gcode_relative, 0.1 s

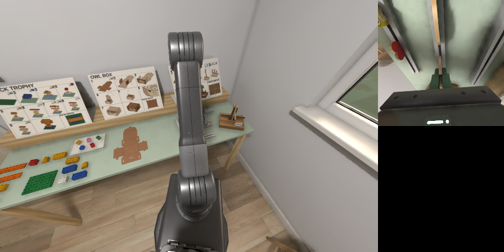R 562 -21 71, 16 -35 -92, 90 43 0, 6. Base. Camera -89 9 711, 68 7 -73, 10 -100 0

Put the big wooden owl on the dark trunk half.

G91 G1 X3.2 Y-6.3 Z15.0 A0.0 B0.0 C2.1 S0.4
